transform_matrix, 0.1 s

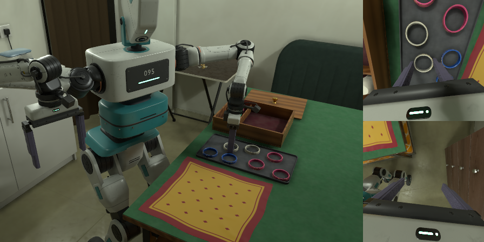R 277 -426 228, 0 0 -100, 0 -100 0, 128. L 367 273 18, 0 0 -100, 56 -83 0, 64. Base. Camera 1089 -714 766, -64 61 -47, 68 74 3
right matrix: 1.000 0.001 0.000 0.277 0.001 -1.000 0.000 -0.426 0.000 0.000 -1.000 0.228; gripper: 0.128
left matrix: 0.830 0.557 -0.001 0.367 0.557 -0.830 0.001 0.273 0.000 -0.001 -1.000 0.018; gripper: 0.064
base: 0.000 0.000 0.000

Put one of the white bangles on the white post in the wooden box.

left matrix: 0.830 0.558 0.000 0.367 0.558 -0.830 0.000 0.273 0.000 0.000 -1.000 0.038; gripper: 0.060
